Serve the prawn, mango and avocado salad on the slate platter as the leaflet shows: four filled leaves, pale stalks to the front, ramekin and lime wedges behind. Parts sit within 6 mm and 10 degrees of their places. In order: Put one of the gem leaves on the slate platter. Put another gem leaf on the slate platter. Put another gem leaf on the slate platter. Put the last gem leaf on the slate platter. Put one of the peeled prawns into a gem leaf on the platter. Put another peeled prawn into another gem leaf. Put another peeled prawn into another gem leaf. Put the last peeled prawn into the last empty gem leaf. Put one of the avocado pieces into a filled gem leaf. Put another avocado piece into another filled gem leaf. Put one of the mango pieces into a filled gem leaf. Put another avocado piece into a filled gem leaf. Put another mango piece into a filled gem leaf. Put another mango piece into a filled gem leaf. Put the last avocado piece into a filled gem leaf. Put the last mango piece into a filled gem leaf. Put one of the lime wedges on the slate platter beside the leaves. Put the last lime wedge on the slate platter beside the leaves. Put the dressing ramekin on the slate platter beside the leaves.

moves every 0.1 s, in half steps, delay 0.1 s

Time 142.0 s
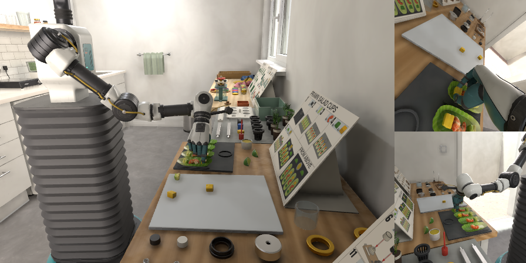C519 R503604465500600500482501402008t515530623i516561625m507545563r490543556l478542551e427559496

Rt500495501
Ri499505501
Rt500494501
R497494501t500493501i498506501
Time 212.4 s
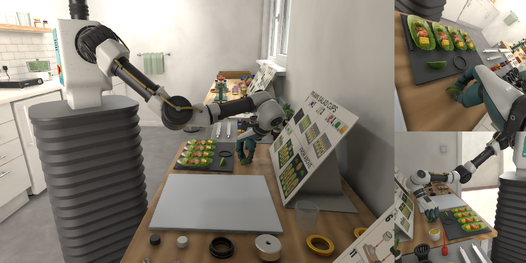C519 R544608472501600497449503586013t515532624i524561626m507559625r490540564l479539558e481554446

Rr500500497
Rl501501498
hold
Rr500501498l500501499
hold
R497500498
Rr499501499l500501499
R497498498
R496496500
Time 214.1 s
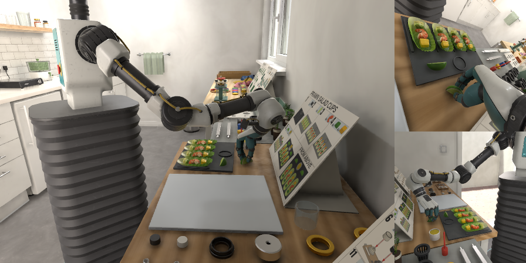C519 R544606471501600497449504586012t515533625i523561625m507559625r490541559l479541554e480554445

R495428509500512500500
R491426515501530498500
R485452528500554500500
R479478539500570500500
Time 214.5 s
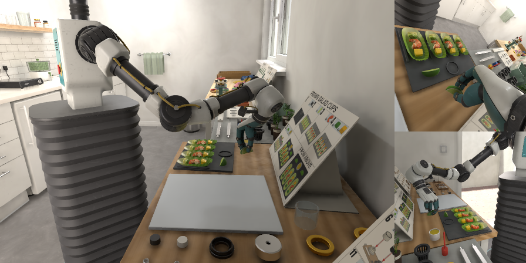C519 R543594473502600496461504592012t515533625i523561625m507559625r490541559l479541554e477553435

R481490544502576501500
R481496544503576499500
R483498544503576499500
R481498544500576500500
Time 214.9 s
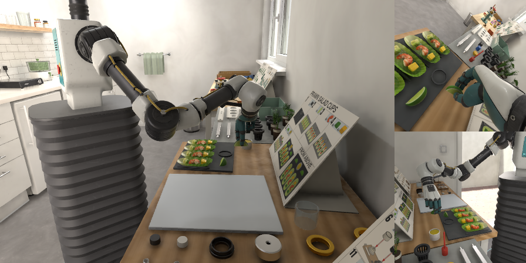C519 R539593482499600496513504599012t515533625i523561625m507559625r490541559l479541554e467556426

R482498543500576500500
R482498543500576500500
R483496544501576498500
R483496544501576498500
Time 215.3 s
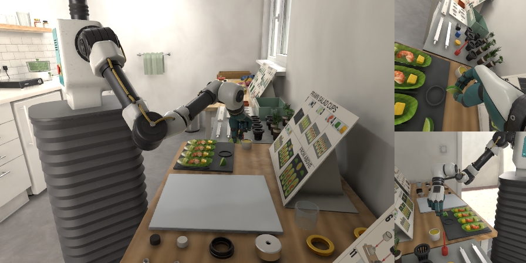C519 R536593490497600497562504579012t515533625i523561625m507559625r490541559l479541554e457568434

R482498543500576500500
R482498543499576502500
R482498543497576501500
R482502543497576501500
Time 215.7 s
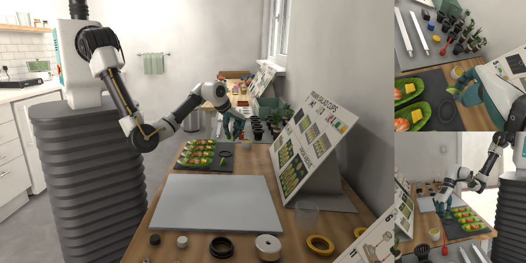C519 R533593499496600500593503536012t515533625i523561625m507559625r490541559l479541554e447579461

R482504543497576501500
R485516537497564501500t499506498i500497499
R488538528497546501500
R492550516497524501500
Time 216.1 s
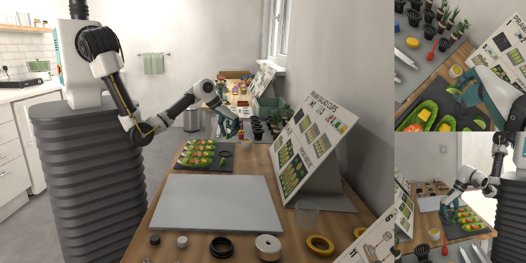C519 R530595506497600501599503489012t515533624i524561625m507559625r490541559l479541554e439579483

R494544506499510502500
R497530501
R497520501
R499516502
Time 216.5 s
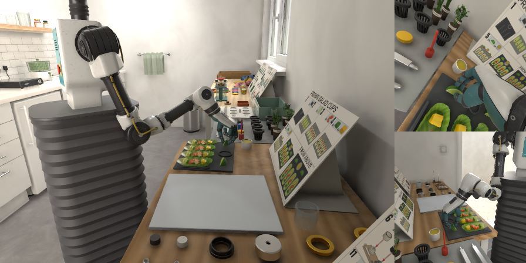C519 R529604507496600501598504481012t514533624i524560625m507559625r490541559l479541554e437580483

R496512502
R497506501
hold
hold
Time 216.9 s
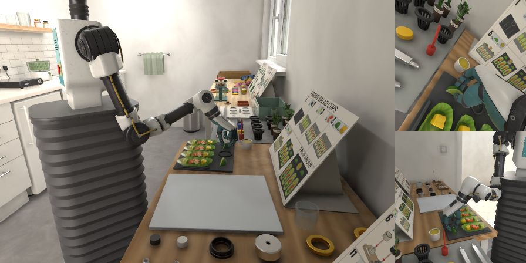C519 R529606508496600501598504481012t514533624i524560625m507559625r490541559l479541554e436580483

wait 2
Rt501506499m499496499
hold
R500498500
hold
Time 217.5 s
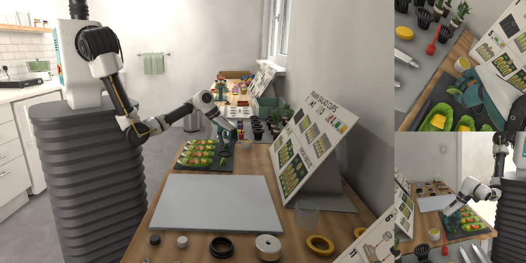C519 R529606508496600501598504481012t515533624i524560625m506559626r490541559l479541554e436580483

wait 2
R497498501t500503499i500499500m500498499
Rt500499500i500499500m500499500
Rt500498500i500502500m500502500
Rt500496500i500504500m500504500
Rt500492500i500509500m500511500r500500502l500499501
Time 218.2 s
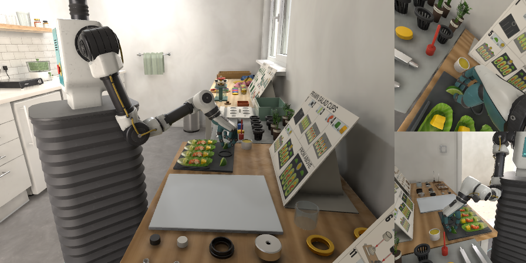C519 R529606507496600501598504481016t515530625i524562625m506560626r490541559l479541554e436580482

Ri500507500m500510500r500499504
Rt500497500i500504500m500509499r500499505l500500502
Rm500506499r500499504l500500502
Rm500502500r500500502
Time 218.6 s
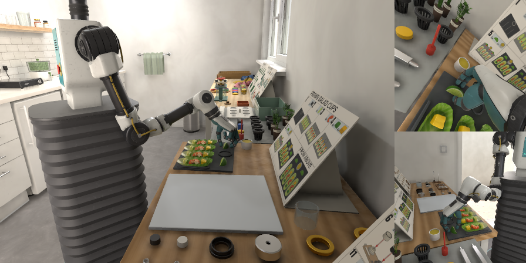C519 R529606507496600501598504481030t515525625i524568625m506571625r490540564l478540556e436580482

Rm500498500r500500502l500500502
R499492502
R497486501m500497500
R497478501l501500501
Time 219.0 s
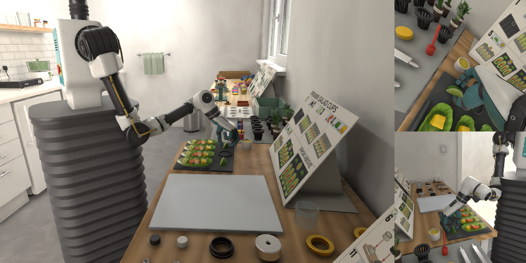C519 R529605507496600501598504481029t515525625i524568625m506569625r490540566l478540558e436580483

R497470501
R508458502
R524444503499496497500l500499501
R552446503499490497500
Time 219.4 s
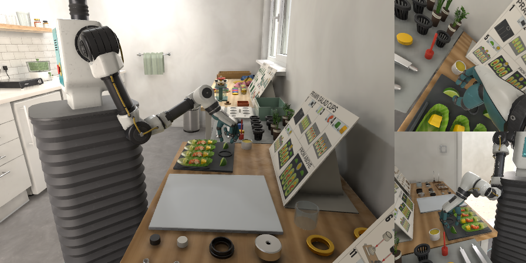C519 R531598508497600501598504482028t515525625i524568625m506568625r490540566l479540558e440579484

R580464503500484496500
R592482502500484496500
R582492503500486496500
R555496502499490497500
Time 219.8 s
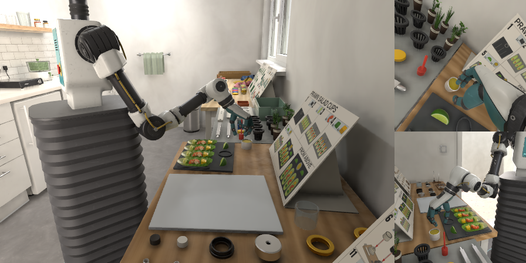C519 R548593508499600501600501493029t515525625i524568625m506568625r490540566l478539559e455574482

R524496503499494497500
hold
hold
hold
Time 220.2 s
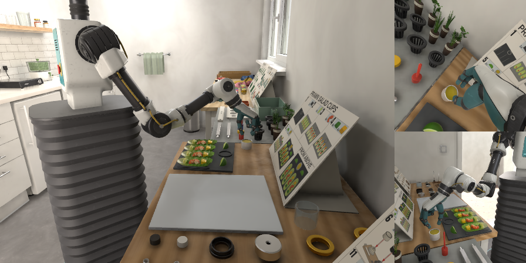C519 R552593508500600500600500495029t515525625i524568625m506568625r490540566l478539559e458573481

R497502501t500495500i500506500m500506500
R497506501t500484500i500516500m500516500
R497508501
R497508501
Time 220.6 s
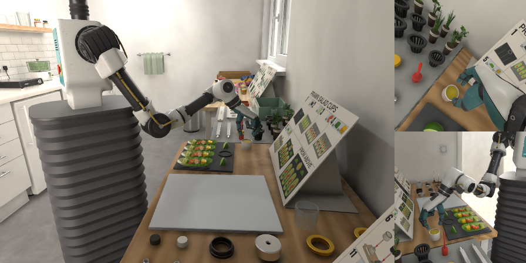C519 R552595508500600500600500495053t515513625i524581626m506581625r490540566l478539559e457573481

R497508501
R499508502
R499506502
R497506501
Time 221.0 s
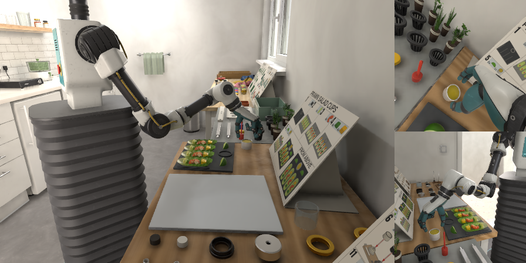C519 R552597508500600500600500495060t515509625i524584625m506584625r490540566l478539559e457573481

R496508502
R496510502
R499518502
R497528501
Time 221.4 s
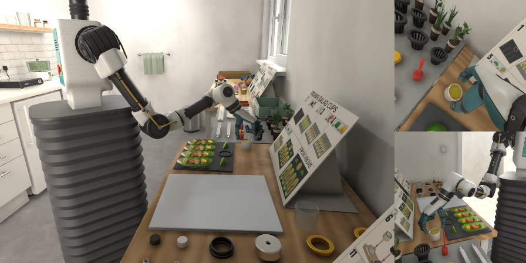C519 R552600509500600500600500495060t515509625i524584625m506584625r490540566l478539559e456573481

R497526501
R497518501
hold
hold
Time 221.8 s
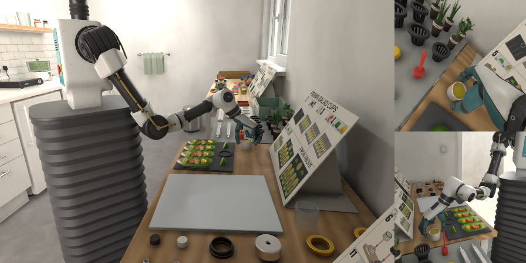C519 R552605509500600500600500495060t515509625i524584625m506584625r490540566l478539559e455574480

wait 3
Rt500505500i500495500m500495500
hold
Rt500505500i500495500m500495500
Rt500504500i500495500m500495500
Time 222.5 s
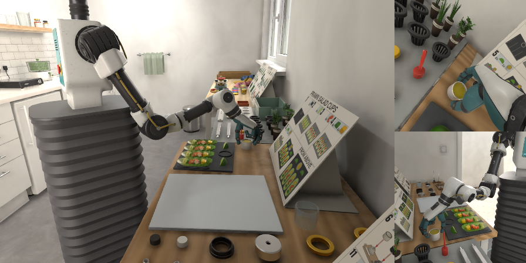C519 R552605509500600500600500495051t515513625i524579625m506579625r490540566l478539559e455574480

Rt500504500i500495500m500495500
Rt500504500i500495500m500495500
Rt500504500i500495500m500495500
Rt500500499i500495500m501500500
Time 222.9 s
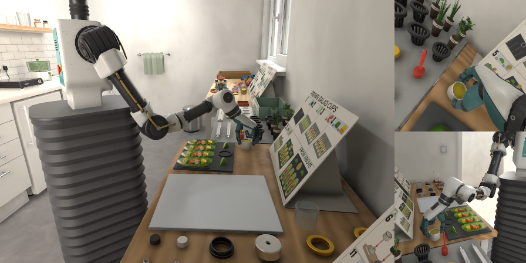C519 R552605509500600500600500495043t515516625i524574625m506575625r490540566l478539559e455574480

Rt500503500i500499500m500499500
Rt501508499i499498499m500498499r500500498l501500499
Rt501514498i499497499m500495498r500500497l501500497
Ri499495499
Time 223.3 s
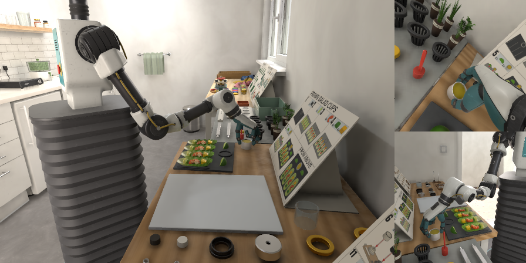C519 R552605509500600500600500495042t515518624i524574625m506574625r490540565l479539558e455574480

Ri499493499m500494499r500500497
Rm500493499r500500497l501501498
Rl501501498
Rr500500497l500501498
hold
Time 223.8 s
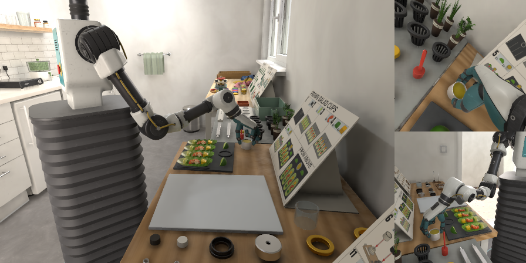C519 R552605509500600500600500495041t515518624i524573625m506574625r490540560l479540554e455574480

Rr500501497l500500498
hold
Rr500501498l500501498
hold
Rr500501498
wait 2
R497488501r499502499l500500499
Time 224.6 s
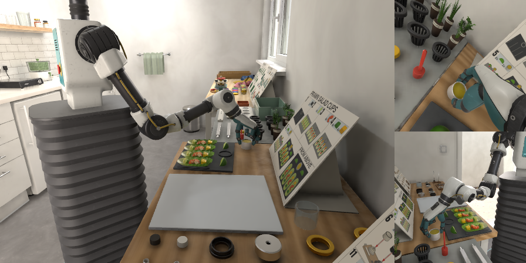C519 R552605509500600500600500495041t515518624i524573625m506574625r490542556l478542551e455574480

R497478501
R497470501
R496462500
R488444493500502500500
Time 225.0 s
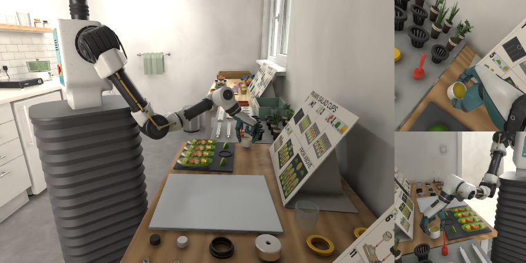C519 R551600509500600500600500495041t515518624i524573625m506574625r490543555l478542551e456574481

R475426483500504500500
R447438459500508500500
R420466438500510500500
R402488425499512502500
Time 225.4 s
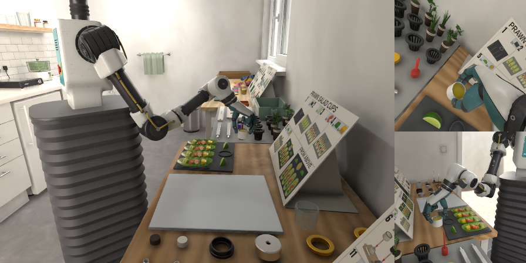C519 R542589501500600501600500490041t515518624i524573625m506574625r489543555l478542551e451576476

R406496427499512502500
R424510440499510502500
R446524458500508500500
R468530479
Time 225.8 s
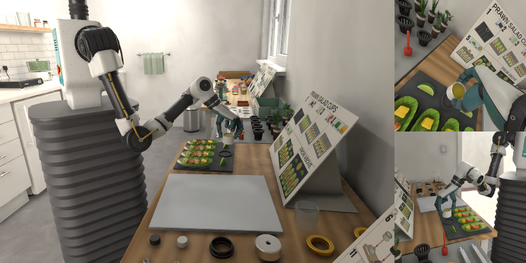C519 R527591489500600501599500483041t515518624i524573625m506574625r489543555l478542551e439581463

R488528493
R497524501499500502500
R499520502
R499514502
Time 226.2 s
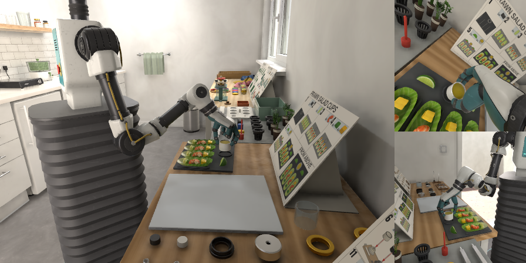C519 R525597488499600500598501483041t515518624i524573625m506574625r489543555l478542551e435582461

R499506502
R497502501
Rt499512498i500494499
hold
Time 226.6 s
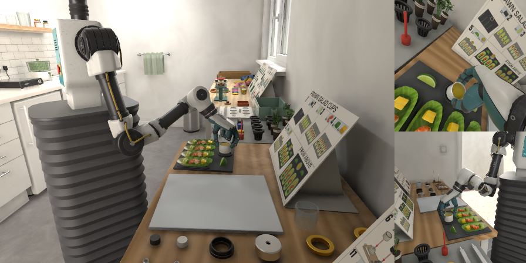C519 R525598488499600500598501483041t515518624i524573625m506574625r489543555l478542551e435582461

hold
hold
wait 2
Rt502512498
hold
